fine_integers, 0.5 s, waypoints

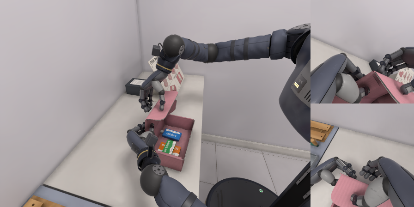R 554 39 222, -26 45 -86, 94 -7 -33, 49, tips 18 15 124, 21 78 125, 4 78 125, -12 79 121, -27 81 109. L 577 70 163, -6 -99 -14, -100 6 -1, 3, tips 13 -26 123, 20 -43 123, 4 -44 124, -13 -46 121, -28 -49 108. Base. Camera 413 461 543, 25 -79 -56, -96 -28 -4
55425,3948,22216,-19750,-16963,-1285,4858,1829,1467,12427,2065,7846,12515,412,7803,12550,-1210,7862,12122,-2724,8087,10931,57725,6993,16268,12581,-13472,11010,264,1315,-2618,12310,1957,-4319,12300,419,-4445,12380,-1285,-4631,12080,-2760,-4874,10848,0,0,0

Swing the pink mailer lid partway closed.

55648,2950,19075,-19340,-16254,-166,3695,1058,1587,12456,2062,7849,12512,408,7818,12554,-1206,7864,12118,-2740,8065,10913,57814,7089,16363,12621,-13412,10980,0,1753,-5444,11316,1955,-3703,12047,609,-3033,11376,-1151,-4155,11836,-2663,-4879,10850,-2,0,-3
